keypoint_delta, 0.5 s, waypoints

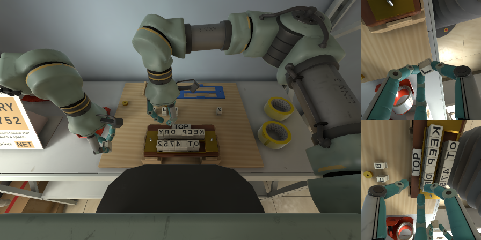R -46 386 284, 2 99 -12, -41 -10 -91, 30, tips 0 -38 147, 13 8 147, -14 8 147. L -236 411 215, 2 100 -6, 29 -6 -96, 19, tips 0 32 145, 8 -6 146, -9 -5 146. Base. Head 0 54. Camera 1424, 0 81 58, 100 0 0

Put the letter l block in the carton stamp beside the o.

R548498569513498491467505554t500500500i501500500m500500500 L582484495521500536499499482t500493497i497505498m503506497 B500500500
